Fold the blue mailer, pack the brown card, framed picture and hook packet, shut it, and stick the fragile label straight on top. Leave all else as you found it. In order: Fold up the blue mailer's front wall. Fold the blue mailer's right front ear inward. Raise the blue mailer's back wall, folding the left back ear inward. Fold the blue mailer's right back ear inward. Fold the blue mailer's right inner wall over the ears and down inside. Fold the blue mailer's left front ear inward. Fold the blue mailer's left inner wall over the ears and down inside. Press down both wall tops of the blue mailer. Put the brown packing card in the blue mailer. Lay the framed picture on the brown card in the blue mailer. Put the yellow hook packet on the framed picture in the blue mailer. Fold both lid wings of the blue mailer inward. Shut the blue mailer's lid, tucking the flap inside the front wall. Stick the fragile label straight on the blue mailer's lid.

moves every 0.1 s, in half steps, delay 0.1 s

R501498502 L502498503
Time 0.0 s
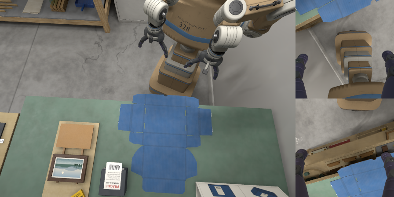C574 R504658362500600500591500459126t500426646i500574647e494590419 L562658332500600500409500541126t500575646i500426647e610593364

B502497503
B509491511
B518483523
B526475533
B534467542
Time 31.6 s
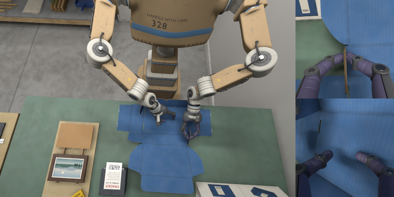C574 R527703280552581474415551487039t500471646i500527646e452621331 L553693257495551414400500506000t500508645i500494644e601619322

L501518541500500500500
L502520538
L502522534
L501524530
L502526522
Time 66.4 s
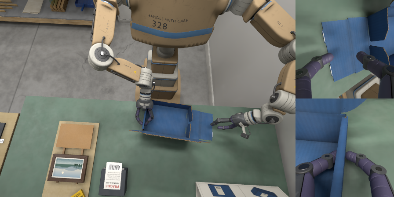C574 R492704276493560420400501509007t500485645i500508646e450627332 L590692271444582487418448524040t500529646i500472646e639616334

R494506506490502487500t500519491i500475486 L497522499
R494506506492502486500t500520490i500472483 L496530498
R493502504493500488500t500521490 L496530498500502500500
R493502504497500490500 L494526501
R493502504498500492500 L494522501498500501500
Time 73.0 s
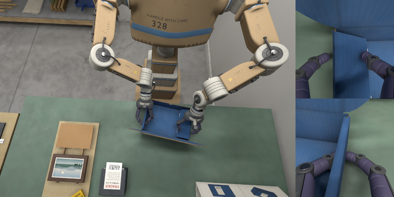C574 R492704276493558419400501509003t500487644i500506645e451629332 L550696265489585448402499520054t500536646i500466647e603613322

hold
hold
L498504504494500494500i500505500
L495508503490500492500
L493510504489502490500i500505500
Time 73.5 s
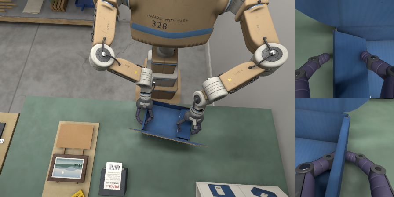C574 R492704276493558419400501509003t500487644i500506645e451629332 L550696265490584447402501520052t500535646i500466647e603614322

L498510504489502490500i500506500
L499512505488500491500i500506500
L500512504489500493500i500506500
L499510503489502493500t500496499i500506498
L499510503489502493500t500492499i500509497
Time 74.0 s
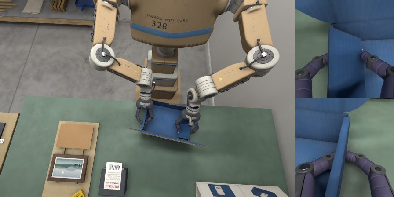C574 R492704276493558419400501509003t500487644i500506645e451629332 L550699265495579439403510521045t500535646i500473647e598616321

L502510503490500494500t500491499i500511497
L504512502489500497500t500492499i500512497
L504512502490502499500t500493499i500514497
L504510502489502502500t500492498i500515496
L504508502490502503500t500492499i500515496
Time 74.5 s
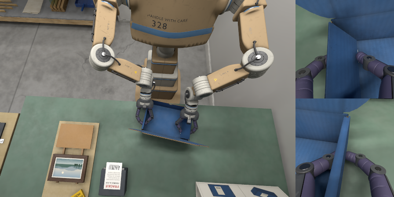C574 R492704276493558419400501509003t500487644i500506645e451629332 L551702265498573432403516520031t500527645i500479645e597619322

L505508504491502505500t500492498i500516495
L505506504495502508500t500492498i500516495
L504504502501500509500t500491497i500517494
L504502502503500510500t500490497i500517494
L504500502502500511500t500488497i500517494
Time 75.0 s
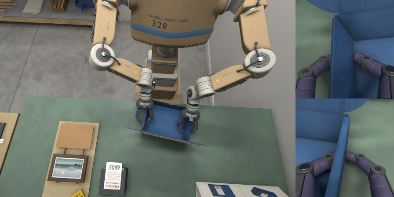C574 R492704276493558419400501509003t500487644i500506645e451629332 L552704264494569428403513520020t500522644i500486644e601621322

L504500502502502511500t500487496i500518493
L504498502502502511500t500486496i500518493
L504498502503500510500t500485495i500519492
L504496502503500510500t500483494i500520492
L502496503502500511500t500482493i500520491
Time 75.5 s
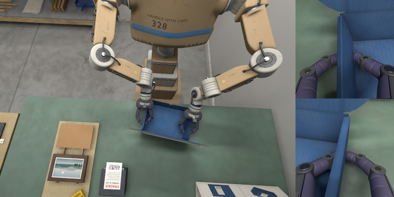C574 R492704276493558419400501509003t500487644i500506645e451629332 L553704264488569429402504521015t500521645i500489644e607620322

L502496503502500511500t500481492i500521490
L501496502504500514500t500480492i500522489
L501496502503500517500t500479491i500524488
L501496502503500517500
L501496502503500517500t500478490i500526486
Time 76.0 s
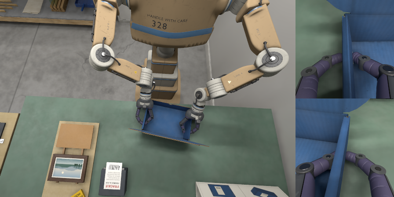C574 R492704276493558419400501509003t500487644i500506645e451629332 L554704264480569431402493521012t500519645i500491644e612620323

L501496502503500517500
L501494502503500517500
L501494502502500515500
L501494502502500515500
L501496502502500515500
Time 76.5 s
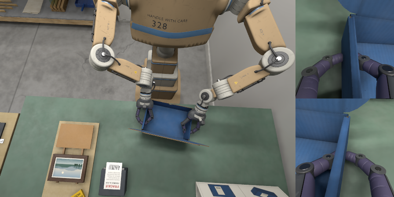C574 R492704276493558419400501509003t500487644i500506645e451628332 L554704264471568433404479520010t500518645i500492644e618621325

L499494503502500515500i500524488
L499494503502500511500
hold
hold
hold
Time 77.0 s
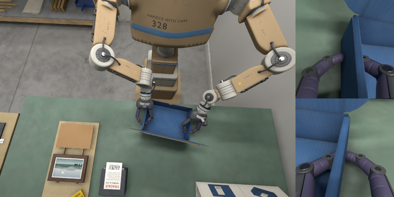C574 R492704276493558419400501509003t500487644i500506645e451628332 L554704264465567434406471520010t500518645i500492644e622622326

L499496503
hold
hold
L499494503
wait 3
L501496502502500511500
L502496503503500517500
L502496503
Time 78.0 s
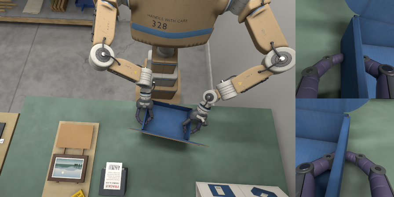C574 R492704276493558419400501509003t500487644i500506645e451628332 L554704264464566434407469519010t500518645i500492644e623622326

Lt500478489i500523489
hold
hold
hold
L499496503502500511500
L501494502503500517500
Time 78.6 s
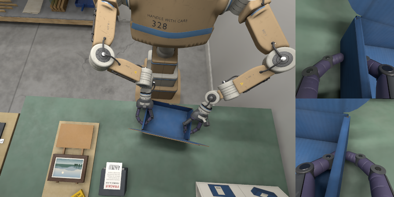C574 R492704276493558419400501509003t500487644i500506645e451628332 L554704264461565435409464519010t500518645i500492644e624623327

L501494502502500515500
hold
hold
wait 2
Lt500488495i500512495
Lt500501500i500501500
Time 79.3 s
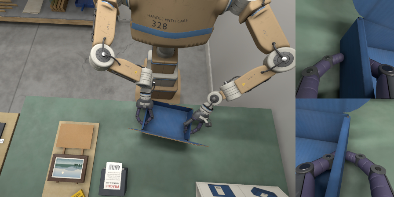C574 R492704276493558419400501509003t500487644i500506645e451628332 L554704264457563435411458518010t500519645i500491644e627625328

Lt500502500i500498500
Lt500503500i500496500
hold
Lt500500499
hold
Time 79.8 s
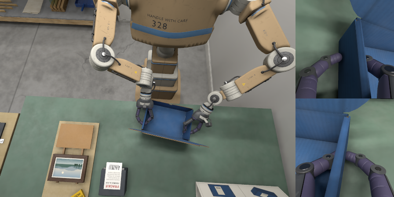C574 R492704276493558419400501509003t500487644i500506645e451629332 L554703264456563436412457519020t500524646i500487645e627625328

Lt500498499
L499498503498500492500t500497499
L497500502497502479500t500496499
L494500501494502471500
L494500501494500466500t500496499
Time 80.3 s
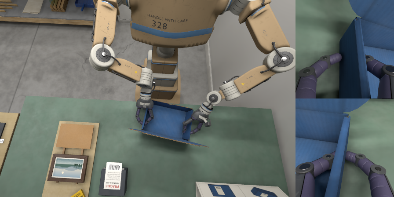C574 R492704276493558419400501509003t500487644i500506645e451629332 L554704264460565435409463520021t500525645i500487645e625624327

L494500501493498465500
L494498501493500465500
L493498500493500465500t500497499
L493500500493500465500
L494500501495498473500
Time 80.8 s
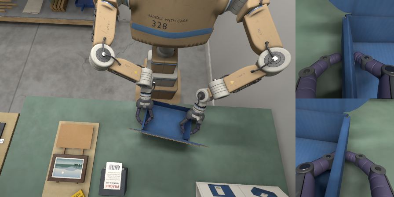C574 R492704276493558419400501509003t500487644i500506645e451629332 L553704264480569431403493522019t500523645i500487645e612620323

L497498502498498485500
Lt500499500i500501500
L499498503500500500500
hold
Li500502499
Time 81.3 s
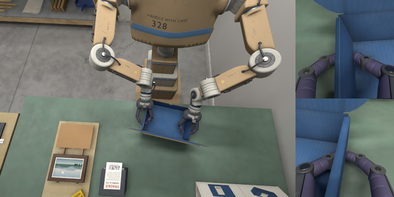C574 R492704276493558419400501509003t500487644i500506645e451629332 L553704263489569429402506521019t500522645i500486645e605620322

Lt500496499i500506498
L501498502t500492498i500513495
Lt500492498
L501498502t500492498
Li500511496
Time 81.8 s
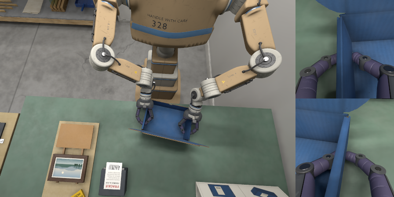C574 R492704276493558419400501509003t500487644i500506645e451629332 L553705263489569429402506521014t500519644i500489644e606620322

L501496502499500503500t500493498
L502496503500500504500t500493498i500511496
L502496503502500508500
L501496502502500511500t500492497
L501494502503500512500
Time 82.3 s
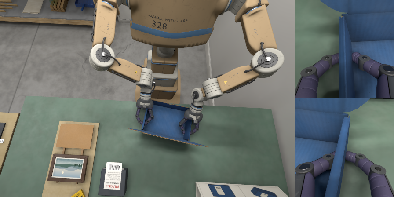C574 R492704276493558419400501509003t500487644i500506645e451629332 L554705263486570430402502521012t500519645i500490644e608620322

L501494502502500515500
L501494502502500515500
L501496502502500515500
L501496502504500514500
L502496503504500514500
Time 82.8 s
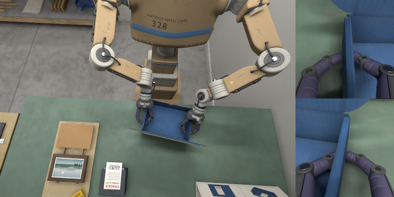C574 R492704276493558419400501509003t500487644i500506645e451629332 L554704263477569431403489521011t500519645i500491644e614620323

L502496503502500515500
L501496502501502513500t500489496i500513495
L501496502502502511500t500490497i500511496
L501494502502500508500t500488496i500514494
L499494503500500504500t500486494i500517492
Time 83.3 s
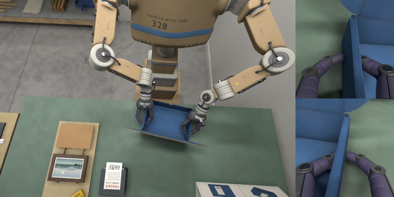C574 R492704276493558419400501509003t500487644i500506645e451629332 L554704263470568433405478521009t500518645i500492644e619621325

Lt500484493i500519490
Lt500483492i500522488
Lt500481491i500524486
hold
Lt500480491i500525486
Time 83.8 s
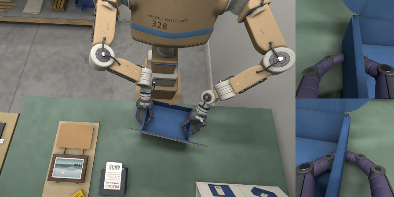C574 R492704276493558419400501509003t500487644i500506645e451628332 L554704263469568433405477521004t500515644i500494643e620622325

L498496504t500481491
hold
hold
L496498505498500489500
L494500506495500480500
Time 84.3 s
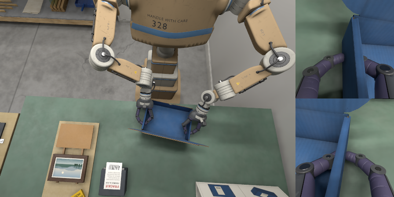C574 R492704276493558419400501509003t500487644i500506645e451628332 L554704263469568433405478521003t500514644i500494643e620622325

L493500504495500475500
L493500504496500477500e453492488
L496498505498500485500
L496498505499500494500
L498498504i500527485
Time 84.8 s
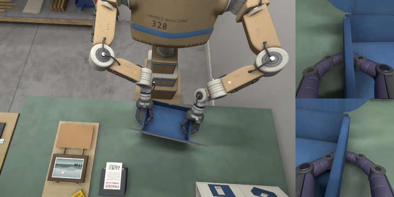C574 R492704276493558419400501509003t500487644i500506645e451629332 L554705263481569431402495522003t500512644i500493644e611620323

hold
Rt500516492i500480490 Lt500487494i500521489
Rt500506498i500493498 Lt500496498i500507497
Rt500499500i500501500 Lt500501500i500499500
Rt500497500i500503500 Lt500503500i500497500
Rt500495500i500505500 Lt500505500i500496500
Rt500484501i500520501 Lt500515501i500483501
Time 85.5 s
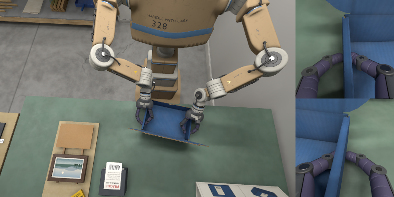C574 R492704276493558419400500509007t500484645i500508645e451629332 L553705264481569430402495522009t500515644i500490645e611620323

Rt500482501i500520501 Lt500517501i500480501
Rt500490501i500515501 Lt500516501i500483501
Rt500499500 Lt500511501i500493501
Rt500504500 Li500500501
Lt500502500
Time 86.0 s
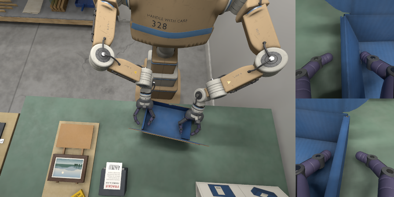C574 R492705276493558419400500509042t500469646i500527646e451629332 L553705264481569430403495522049t500536646i500471646e611620323

Lt500499500
Lt500497500
Lt500495500
Lt500494500
Lt500494500
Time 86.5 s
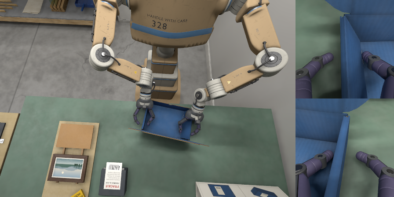C574 R492705276493558419400500509039t500472646i500528646e451629332 L553705264481569431403495522048t500537646i500472647e611620323

Lt500494500
Lt500494500
Lt500495499
Lt500496499
hold
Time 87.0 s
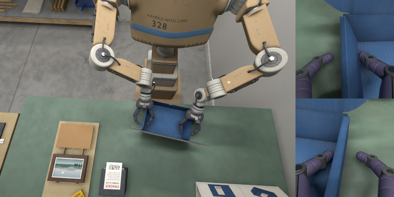C574 R492705276493558419400500509039t500472646i500528646e451629332 L553705264481569431403495522042t500531647i500472647e611620323

Lt500497499
hold
R499498503 L501496502
R500492504500502500500 L501488502
R503464510505506492500 L501462506500500504500t500499500
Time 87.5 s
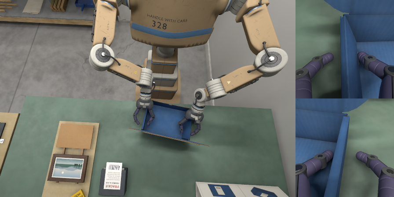C574 R492705276493558419400500509039t500472646i500528646e451629332 L553705263481569430402495522041t500530646i500472647e611620323

R506434515511512484500 L503434512502500511500
R507414519514514477500e486468497 L501418518504500514500
R512412521516514472500e495430491 L495414519507500519500
R530424519513508460500e477428497 L477428528515502533500t500501500i500501499
R545448520510502450500 L463452536521504543500t500500501
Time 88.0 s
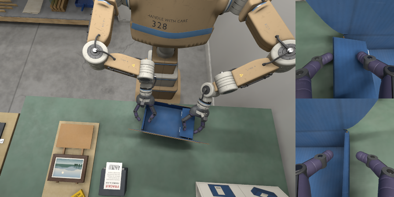C574 R494689279496566425403515518039t500472646i500528646e448621331 L553689266474569432403485521041t500529646i500472647e619610325

R540484516503500454500 L466488529519504540500t500499500
R524516509501498467500 L480518517511502531500
R510526506500498481500 L491528505506500518500t500499500
R502518503 L498522504
R500512504 L499516505
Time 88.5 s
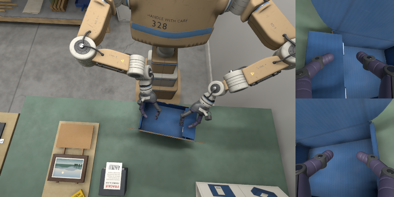C574 R503687282517567428413544520040t500472646i500528646e437621334 L547687271454567441412456519037t500528646i500474645e628614328

R498512504499500498500 L497518507i500496502
R495510503 L497518507i500493503
R495508503i500504501 L497516507i500490504
L497516507i500487505
Ri500507501 Li500485505
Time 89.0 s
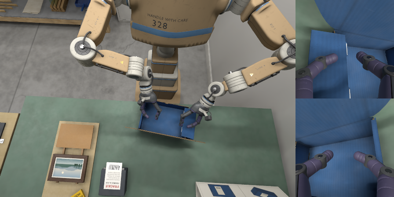C574 R503689282518566427413545519035t500472646i500523646e437623334 L547688271454566441412456519031t500528646i500481644e628615328

R497500502i500508501 L494510506i500483505
R497496502i500509501 L494506506i500481505
R497490502i500509501 L496502505i500479505
R495486503i500508501 L499498503i500478505
R498486504 L499496503i500478504
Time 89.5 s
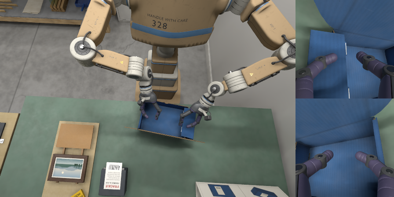C574 R503688282518566427413545520039t500472646i500527646e437623334 L547687272453566441413455519033t500528646i500479645e628615328

R499482503499500503500 L501492502501500497500i500478503
R502468503503500512500 L501476502497500488500
R501454502504500523500i500499500e555452483 L499460503496502477500
R499464503504500519500i500496499e545454490 L498464504496500481500i500501500
Ri500495499e521476497 Li500512498
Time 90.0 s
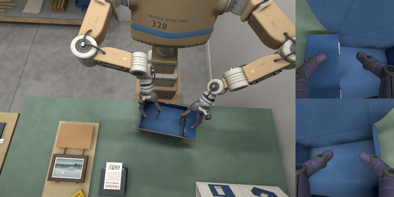C574 R503682282513569429410538520045t500472646i500533647e442617332 L547682272458569441409463520054t500528646i500457649e625609327

L499494503i500515498
Ri500498500
R501494502 Li500506499
hold
hold
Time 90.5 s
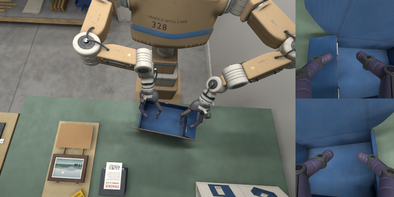C574 R503680282511570429408535520040t500472646i500528646e445614331 L547681272461570440408466520041t500528646i500471647e624608326

L499500503
hold
hold
hold
R472508503496500516500t500502500i500496500e512482497 L510496501508504505500t500512500i500489500
R443518502493500532500t500509498i500487497e523470496 L520494498517508509500t500513500i500487500
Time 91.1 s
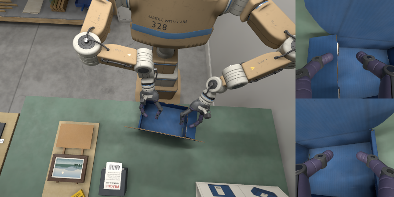C574 R503680282511570429408535520040t500472646i500528646e445614331 L547681272461570440408466520040t500528646i500472647e624608326

R436530498492500537500t500504499i500495499e527484498 L527492495521510511500
R447540497491500536500t500510497i500486496e532514495 L526492496519510512500
R466552494490502529500t500497502i500505502e541540494 L526494496519510512500
R486562492488502523500t500496502 L526494496521510511500
R498562492489500516500t500494502 L526492496521510511500
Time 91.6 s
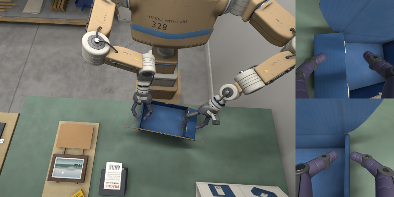C574 R489690280491565425402509519020t500480644i500517644e452613330 L553680271451575455413455521065t500541646i500460647e632608330

R499556494489500513500 L527496498521510511500
R497538499491502508500 L524494497519510512500
R498526504493500504500 L524494497520510514500
R499518505494500501500 L526494496522510513500
R498516504 L523494496520508509500
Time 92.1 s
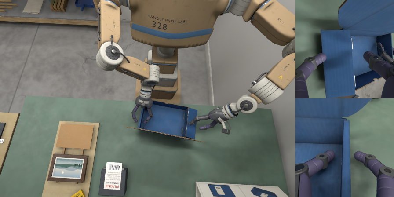C574 R489702278484557420402499519034t500474646i500525647e460625331 L560679270439575474421442519065t500541646i500459647e635609332

L512496497510506506500
R498512504496500500500 L501498502504502502500
hold
R497510502
hold
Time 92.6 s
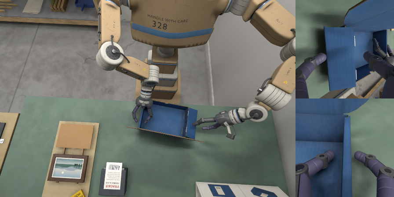C574 R489703279484559421402500519034t500474646i500525647e460625331 L563679269434574484425436516065t500541646i500459647e633610331

Rt500505500i500494500 L499500503501500502500
L504518500508504514500
Rt500505500 L511540498515508526500
Rt500505500i500494500 L506556499513506530500
Rt500505500i500494500 L495558503507502528500
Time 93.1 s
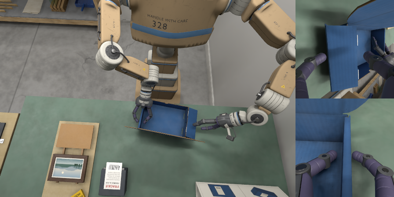C574 R489703279485559421402500519024t500479646i500520647e460625331 L564683269427568490431429514065t500541646i500459647e632615330

Rt500505500i500494500 L482542506504500519500
Rt500505500i500494500 L476518507502498511500
Rt500505500i500494500 L476506507
Rt500505500i500494500 L478502506
Rt500505500i500499499 L474494506497500490500
